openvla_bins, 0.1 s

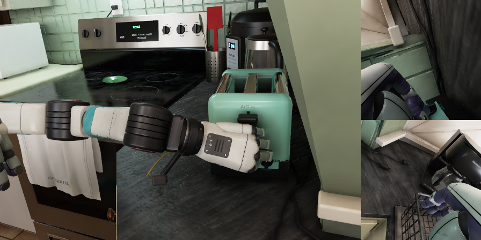R -212 42 311, 8 93 36, 92 8 -39, 93, tips 15 -10 122, 21 103 119, 4 105 123, -13 105 119, -28 101 98. L 144 71 584, 65 12 75, -73 -19 66, 0, tips 22 -45 80, 18 -50 119, 6 -36 87, -9 -31 78, -19 -32 71. Camera 351, -8 -93 -36

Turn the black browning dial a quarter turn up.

128 128 128 128 128 128 255 128 128 128 128 128 128 128 128 128 128 128 128 128 128 128 130 128 127 128 128 128 0 128 128 128 128 128 128 128 128 128 128 128 128 128 128 128
